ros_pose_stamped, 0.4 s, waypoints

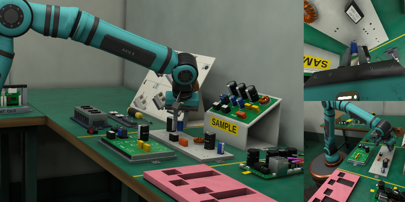R 728 -355 53, 33 28 -90, -64 77 1, 20. Camera -610 -1416 442, 73 66 -18, 67 -74 4
pose: {position: {x: 0.7278, y: -0.3552, z: 0.0532}, orientation: {x: -0.330, y: 0.918, z: 0.077, w: 0.207}}
gripper: {position: 0.0201}

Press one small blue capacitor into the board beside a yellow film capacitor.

pose: {position: {x: 0.7008, y: -0.3569, z: 0.1162}, orientation: {x: -0.176, y: 0.959, z: 0.041, w: 0.217}}
gripper: {position: 0.0000}
